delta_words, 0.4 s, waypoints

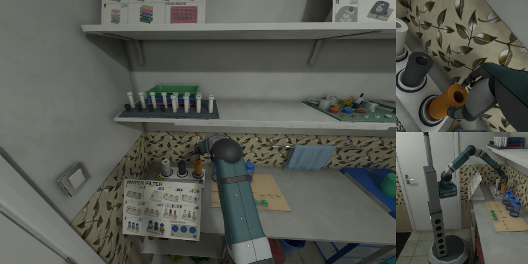R -2 663 727, 0 100 0, -18 0 98, 32, tips 15 14 124, 15 78 125, 6 45 63. Base. Camera 847, 0 50 86, 100 0 0

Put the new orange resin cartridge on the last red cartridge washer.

R left 3 down 22 away 1 tipaway 0 close 15t501517497i501484497m500500500 B500500500
